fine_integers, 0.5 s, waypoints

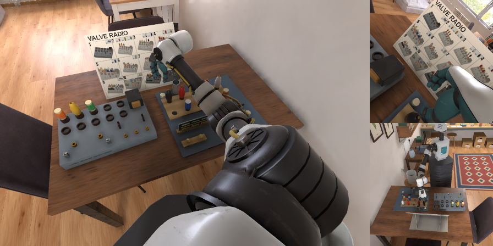R 554 -482 163, 1 5 -100, 99 -12 0, 42, tips 15 18 125, 24 75 125, 6 75 125, -10 40 66, -22 39 60. Base. Head -49 53. Camera 55 -62 698, 37 -45 -81, -75 -66 2
55362,-48218,16310,-23228,-20596,-617,4171,1527,1835,12456,2416,7486,12533,614,7525,12546,-1034,3999,6638,-2152,3879,5953,0,0,0,-8519,9175

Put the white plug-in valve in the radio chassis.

46050,-63278,14067,-25284,-18457,-238,4139,1539,1844,12458,2413,7493,12531,680,7530,12534,-1043,4004,6650,-2127,3877,5958,-8,-9,1,-8525,9164
